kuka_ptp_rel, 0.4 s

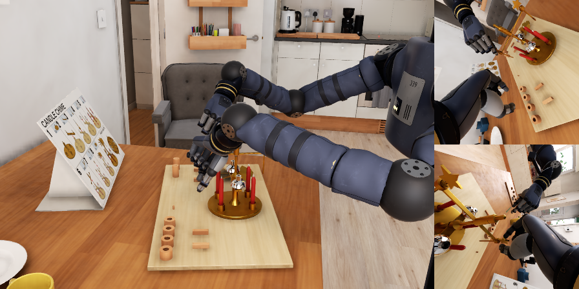R joints 58 23 -43 89 72 -70 -60, 618 -28 204, 48 13 -87, -12 99 8, 6, tips 15 32 124, 16 62 125, 7 43 74, -10 40 66, -21 39 59. L joints 69 46 -64 90 91 -55 -57, 626 160 185, 43 -2 -90, -9 99 -7, 19, tips 15 -23 125, 15 -70 126, 7 -43 74, -10 -40 66, -21 -39 60. Torso joints 642. Base. Camera 582 1019 592, 1 -94 -35, -100 -1 1

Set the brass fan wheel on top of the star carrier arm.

R: PTP_REL {A1 2.50, A2 0.06, A3 0.72, A4 0.60, A5 0.68, A6 -2.22, A7 2.17}
R: GRIP(5.8)
